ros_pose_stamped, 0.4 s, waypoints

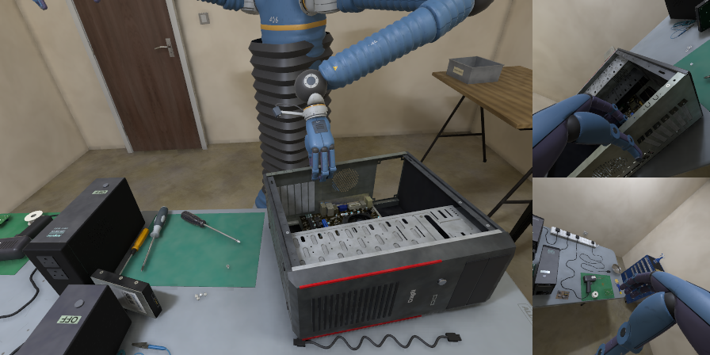R 870 13 627, 0 0 -100, 100 0 0, 116, tips 15 -27 139, 23 111 142, 6 111 142, -11 112 137. L 557 654 164, 0 0 -100, -53 -85 0, 27, tips 15 -13 144, 23 -54 143, 6 -57 142, -10 -58 138. Camera 1057 1096 598, -50 -67 -55, -76 64 -9
right_pose: {position: {x: 0.8702, y: 0.0126, z: 0.6270}, orientation: {x: -0.707, y: -0.707, z: 0.002, w: 0.000}}
right_gripper: {position: 0.1162}
right_thumb: {thumb_x: 0.0150, thumb_y: -0.0270, thumb_z: 0.1387}
right_index: {index_x: 0.0230, index_y: 0.1107, index_z: 0.1422}
right_middle: {middle_x: 0.0061, middle_y: 0.1110, middle_z: 0.1421}
right_ring: {ring_x: -0.0106, ring_y: 0.1115, ring_z: 0.1375}
left_pose: {position: {x: 0.5574, y: 0.6544, z: 0.1641}, orientation: {x: 0.961, y: -0.278, z: -0.001, w: 0.001}}
left_gripper: {position: 0.0275}
left_thumb: {thumb_x: 0.0151, thumb_y: -0.0130, thumb_z: 0.1442}
left_index: {index_x: 0.0233, index_y: -0.0542, index_z: 0.1426}
left_middle: {middle_x: 0.0061, middle_y: -0.0568, middle_z: 0.1423}
left_ring: {ring_x: -0.0104, ring_y: -0.0577, ring_z: 0.1377}

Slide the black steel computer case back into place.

right_pose: {position: {x: 0.8699, y: 0.0119, z: 0.6272}, orientation: {x: -0.707, y: -0.707, z: 0.002, w: 0.001}}
left_pose: {position: {x: 0.5573, y: 0.6547, z: 0.1643}, orientation: {x: 0.961, y: -0.278, z: -0.001, w: 0.001}}
left_gripper: {position: 0.0191}
left_thumb: {thumb_x: 0.0152, thumb_y: -0.0127, thumb_z: 0.1441}
left_index: {index_x: 0.0233, index_y: -0.0445, index_z: 0.1426}
left_middle: {middle_x: 0.0060, middle_y: -0.0487, middle_z: 0.1423}
left_ring: {ring_x: -0.0104, ring_y: -0.0495, ring_z: 0.1377}
